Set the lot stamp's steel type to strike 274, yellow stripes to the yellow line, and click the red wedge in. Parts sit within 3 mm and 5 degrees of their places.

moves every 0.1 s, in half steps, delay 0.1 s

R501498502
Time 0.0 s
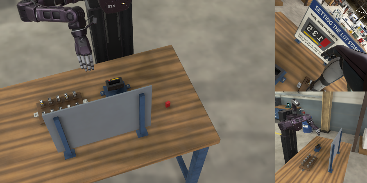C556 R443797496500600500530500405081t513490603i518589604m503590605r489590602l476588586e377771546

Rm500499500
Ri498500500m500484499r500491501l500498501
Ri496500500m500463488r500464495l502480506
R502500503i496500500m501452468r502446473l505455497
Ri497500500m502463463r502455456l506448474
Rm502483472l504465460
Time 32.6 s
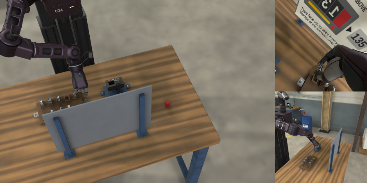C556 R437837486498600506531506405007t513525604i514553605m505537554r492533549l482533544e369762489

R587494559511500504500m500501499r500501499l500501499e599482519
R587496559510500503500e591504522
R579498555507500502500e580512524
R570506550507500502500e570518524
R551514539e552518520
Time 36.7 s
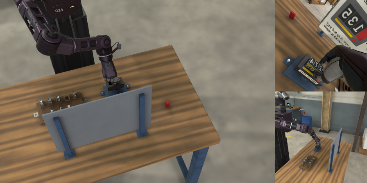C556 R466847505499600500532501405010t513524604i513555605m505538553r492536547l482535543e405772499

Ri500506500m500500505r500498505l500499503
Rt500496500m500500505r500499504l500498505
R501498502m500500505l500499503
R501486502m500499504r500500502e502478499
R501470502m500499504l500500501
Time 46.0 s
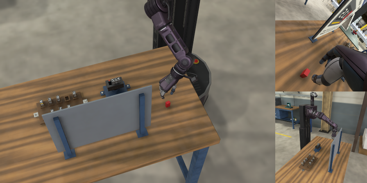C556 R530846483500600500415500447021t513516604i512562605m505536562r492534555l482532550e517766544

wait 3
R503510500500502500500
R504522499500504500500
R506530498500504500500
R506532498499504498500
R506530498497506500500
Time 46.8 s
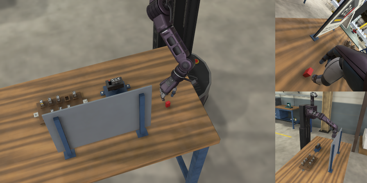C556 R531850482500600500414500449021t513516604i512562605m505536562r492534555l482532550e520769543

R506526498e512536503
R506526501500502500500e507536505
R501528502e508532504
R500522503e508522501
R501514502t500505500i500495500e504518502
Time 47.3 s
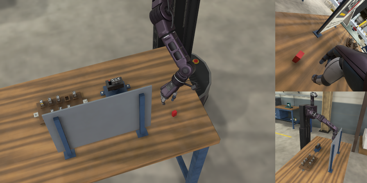C556 R532858482500600500413500451021t513516604i512562605m505536562r492534555l482532550e523778544

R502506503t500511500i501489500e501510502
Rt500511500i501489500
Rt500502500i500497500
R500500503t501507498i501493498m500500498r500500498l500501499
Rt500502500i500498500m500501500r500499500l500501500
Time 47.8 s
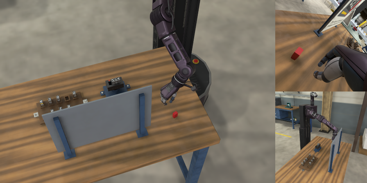C556 R532859482500600500413500451007t513525604i513553605m505536562r492534555l482533550e524780544

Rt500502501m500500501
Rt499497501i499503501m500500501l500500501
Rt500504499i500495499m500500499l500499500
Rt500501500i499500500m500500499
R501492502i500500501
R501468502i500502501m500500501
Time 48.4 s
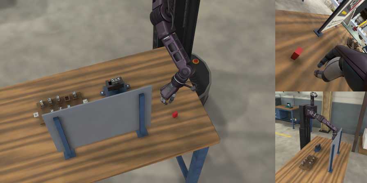C556 R531860482500600500413500451001t513529604i513548605m505537562r492533555l482533550e524780544

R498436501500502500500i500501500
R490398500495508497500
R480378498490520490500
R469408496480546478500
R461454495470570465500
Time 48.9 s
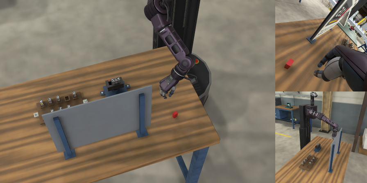C556 R530842481503600496410501457003t513528604i513550605m505537563r492533555l482532550e516767544

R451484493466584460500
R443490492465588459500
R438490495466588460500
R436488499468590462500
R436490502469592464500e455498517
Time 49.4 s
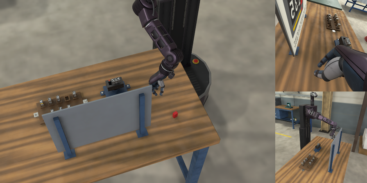C556 R517835478519590460406529519003t513528604i513550605m505537563r492533555l482532550e503765547

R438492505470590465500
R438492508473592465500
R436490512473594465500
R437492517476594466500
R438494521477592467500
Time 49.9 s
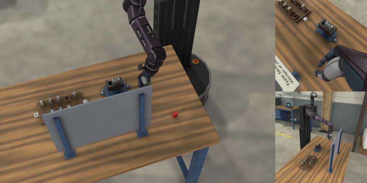C556 R500832478498571430458563565003t513528604i513550605m505537563r492533555l482532550e492766552

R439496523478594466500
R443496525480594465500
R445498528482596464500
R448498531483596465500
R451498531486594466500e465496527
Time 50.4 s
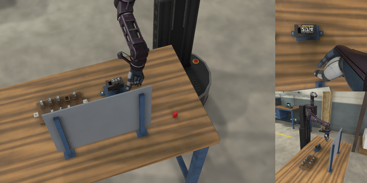C556 R484831484460564435533576555003t513528604i513550605m505537563r492533555l482532550e482767559

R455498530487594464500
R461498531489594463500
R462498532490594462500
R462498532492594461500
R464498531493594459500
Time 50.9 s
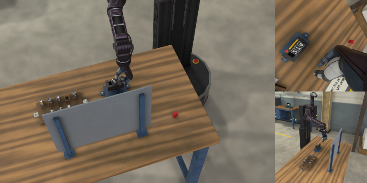C556 R472832492441575471579561497003t513528604i513550605m505537563r492533555l482532550e474767567

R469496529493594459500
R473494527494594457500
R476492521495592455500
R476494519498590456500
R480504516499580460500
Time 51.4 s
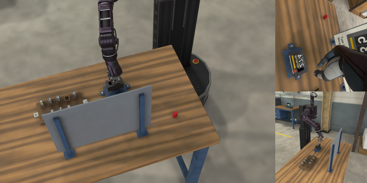C556 R464832500464593507566530431003t513528604i513550605m505537563r492533555l482532550e466767575

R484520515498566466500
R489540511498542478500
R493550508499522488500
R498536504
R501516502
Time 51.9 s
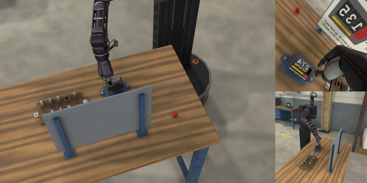C556 R461838503495599516531517406003t513528604i513550605m505537563r492533555l482532550e464770579

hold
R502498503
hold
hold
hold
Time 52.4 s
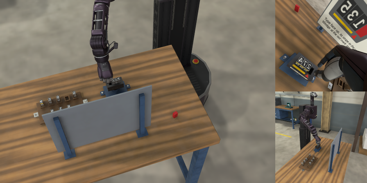C556 R461841503495599516530517406003t513528604i513550605m505537563r492533555l482532550e464770579

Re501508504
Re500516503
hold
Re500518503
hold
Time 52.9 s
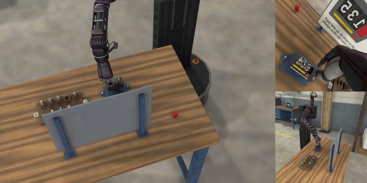C556 R461841503495599516530517406003t513528604i513550605m505537563r492533555l482532550e464772580

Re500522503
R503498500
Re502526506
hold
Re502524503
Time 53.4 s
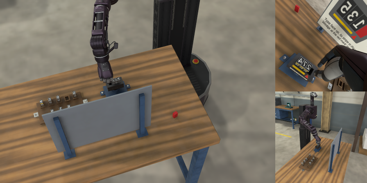C556 R461841503495599516531517406003t513528604i513550605m505537563r492533555l482532550e464777581

Re504526505
Rt500496500i500504500e505530506
R506498501496500498500t500488500i500512500
R511496501492498493500
R516494500486498488500i499509500
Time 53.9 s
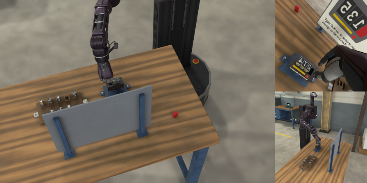C556 R461841503496599514531515406013t513522605i513557605m505537563r492533555l482532550e464782582

R522492498479498483500i499503500
R526492497474500480500
R530492496470500475500
R532492495470504475500
R536492494469506474500
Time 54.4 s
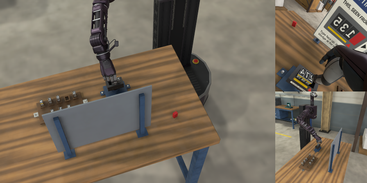C556 R468839501512599494532490406021t513516604i512562605m505537563r492533555l482532550e460779588

R539490495470510475500
R541492493472514474500
R542492492475518474500
R544492491477522475500
R547490491480526478500
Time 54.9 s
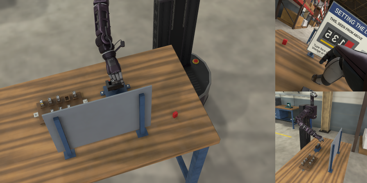C556 R478837498530590468516462409021t513516604i512562605m505537563r492533555l482532550e458780594

R551490490484528480500
R556488487491532482500
R557486485496534482500
R554484485503536488500
R553488486509538493500
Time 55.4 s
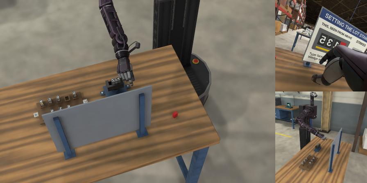C556 R491834494533581451485454413021t513516604i512562605m505537563r492533555l482532550e459782594

R550488486515536496500
R551490488520534500500
R549488487524530501500
R549488487528528503500
R546490487532526505500
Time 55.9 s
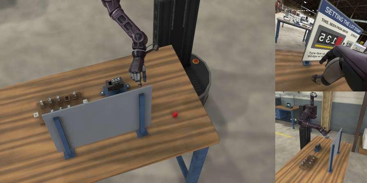C556 R502831491521588456458467415021t513516604i512562605m505537563r492533555l482532550e464786585

R544490485533524507500e551522439
R543490487533520510500
R540490486533518510500
R540494489533514510500e553478435
R538494490530510509500e542434434
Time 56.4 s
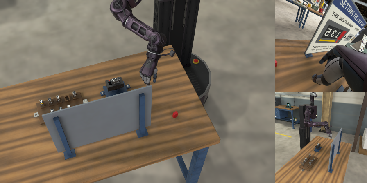C556 R512830488509598481444489418021t513516604i512562605m505537563r492533555l482532550e477792570

R528492491527510509500e539408436
R523492490527510509500e545414444
R519494492523510507500e545436457
R521500494515506506500e541462468
R519504495508502504500e526486485
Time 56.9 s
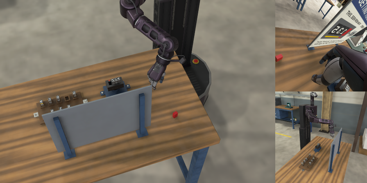C556 R519829486502600503437504422021t513516604i512562605m505537563r492533555l482532550e488775555

hold
hold
hold
hold
B504505497
B513516490
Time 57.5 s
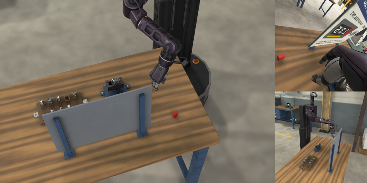C556 R521830485501600505437505422021t513516604i512562605m505537563r492533555l482532550e492773553

B523528483
B530536478
B534540476
B534539476
B528533480
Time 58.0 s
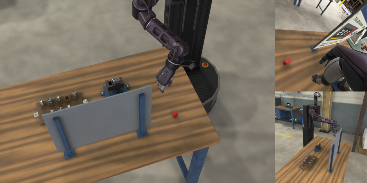C556 R530830479501600505432504427021t513516604i512562605m505537563r492533555l482532550e507773549

B519523486
B508510493
hold
hold
hold
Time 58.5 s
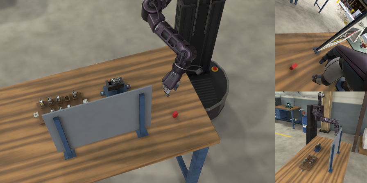C556 R533830477501600505429505430021t513516604i512562605m505537563r492533555l482532550e511773548

hold
hold
R504498502
hold
hold
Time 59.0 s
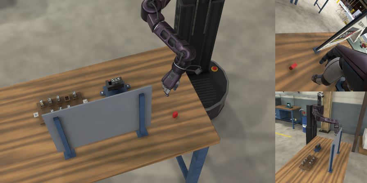C556 R533830476501600505429505429021t513516604i512562605m505537563r492533555l482532550e511773547

hold
hold
R508508494498504501500
R513518484498510501500e526496485
R521534475496514501500e546494469
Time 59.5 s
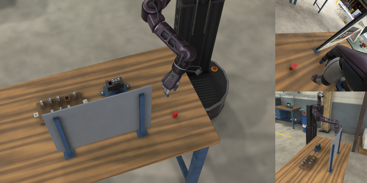C556 R533831476501600505428504431021t513516604i512562605m505537563r492533555l482532550e512773547

R525542467494518502500e561496465
R524548469492518503500e565510466
R520546474494518502500
R512542486
R506532495
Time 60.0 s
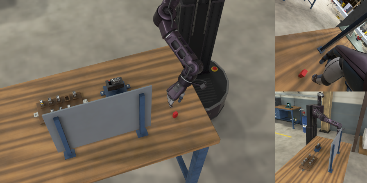C556 R538842468500600501419501442021t513516604i512562605m505537563r492533555l482532550e526775539

R503516500498500501500
hold
hold
R504510502
R503522500500502500500
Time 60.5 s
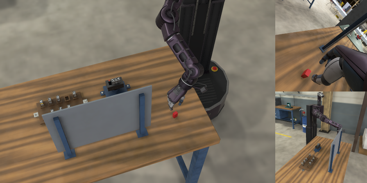C556 R539846467500600500418500442021t513516604i512562605m505537563r492533555l482532550e529778539

R503532500
R503534500
R506530501497502500500
R504526502
R503526500
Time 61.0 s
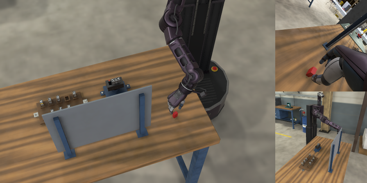C556 R539854467500600500417500444021t513516604i512562605m505537563r492533555l482532550e533782538

R503526500
R501522502
R502516503t500507500i500494500
Rt500504500i500495500
Rt500508499i501493499m500500499r500501499l500501499
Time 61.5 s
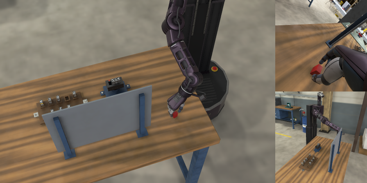C556 R540860467500600500417500444017t513519605i512560605m505537563r492533555l482532550e536787538

Rt500505500i500495500m499500500r500501500l500501500
Ri500495500m499500500
Rt500503500m500500501l500500501
Rt500503500i500501500
Rt500502499i500496499
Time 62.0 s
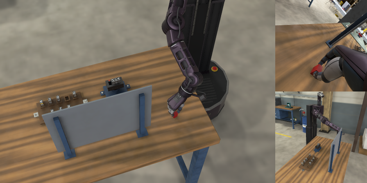C556 R540859467500600499417500444009t513524605i513555606m505537562r492534555l482533550e536787538

Rt500507498i501491498m500500498r500500499l500500499
Rt501511497i502486496m500500497r500500497l501500498
R501496502t501513496i502486496
R501482502t501514496m500500497l501500498
R500462503500496500500r499500498l500500498
R494438505503486500500m500500497r499500498l500500498e454454506
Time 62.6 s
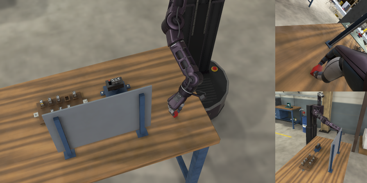C556 R540858467500600499417500444007t513525604i513553605m505537559r492534552l483533548e536786538

R483422511504474499500r500500498l500500498e433442509
R460416521506464498500e407436527
R436424532506460498500m500500497r500500498l500501498
R415444541506458498500
R405466544506456498500
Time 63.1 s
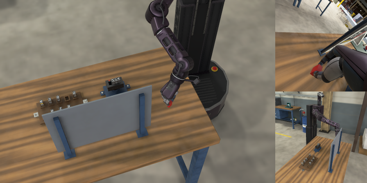C556 R530840471500600503435503424007t513525604i513553605m505537556r492534550l482534545e518773543

R399480546506456498500m500500498r500501498l500501498
R399488546506456498500
R400490548506458498500
R399492549506458498500
R399492549506458498500m500501499r500501499
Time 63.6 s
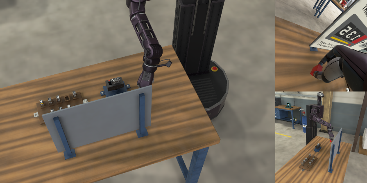C556 R505836483500600509468508406007t513525604i513553605m506537553r492535547l482535543e496769562

R397492548506456498500
R399490546506456498500
R399492546506456498500
R399494546506456498500
R402498547506458501500
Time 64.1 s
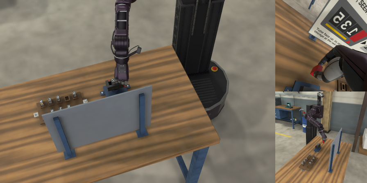C556 R478834495498599514504514401007t513525604i513553605m506538552r492536547l482535543e487769575

R414508542506460501500
R430518534504466499500
R458528521502478499500
R480530510
R497520505
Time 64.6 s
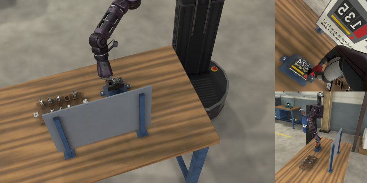C556 R460839503496599516531516406007t513525604i513553605m506538552r492536547l482535543e491774570

R501506504
hold
hold
R504498502
hold
hold
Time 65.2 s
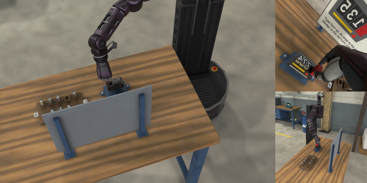C556 R460841504495599516531517406007t513525604i513553605m506538552r492536547l482535543e492776568

hold
hold
R507498502
R512498503500498503500
R515500503
R517500505498500501500
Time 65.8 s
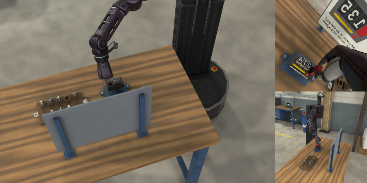C556 R461841504494599516531517406007t513525604i513553605m506538552r492536547l482535543e491776569

R514502504498500501500
R512502503
R507504502498500501500
R504504502
R504502499
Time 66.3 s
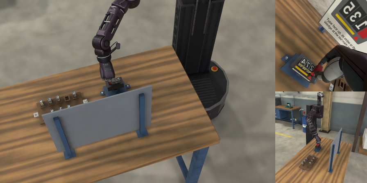C556 R463842504493599515531516406007t513525604i513553605m506538552r492536547l482535543e489775572

R505502496
R504502499496500498500
R504504505489500496500
R502506509483500495500
R499506511481500495500
